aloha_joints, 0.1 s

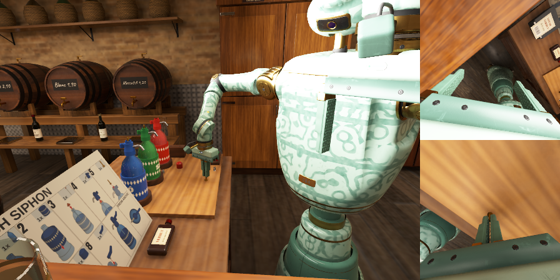R joints -15 89 -16 128 -135 73 8, 275 -400 53, 0 0 -100, 27 -96 0, 5. L joints 134 48 -109 94 157 -122 85, 464 282 409, 0 0 -100, 0 -100 0, 110. Torso joints 367. Base. Camera 775 401 531, -52 -79 -33, -83 56 -4
[2.342, 0.844, -1.910, 1.642, 2.747, -2.130, 1.490, 1.00, -0.255, 1.562, -0.288, 2.229, -2.362, 1.278, 0.142, 0.04, 0.367, 0.000, 0.000, 0.000]

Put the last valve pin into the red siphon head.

[2.342, 0.844, -1.910, 1.641, 2.747, -2.130, 1.489, 1.00, -0.253, 1.626, -0.290, 2.245, -2.307, 1.234, 0.180, 0.00, 0.367, 0.000, 0.000, 0.000]
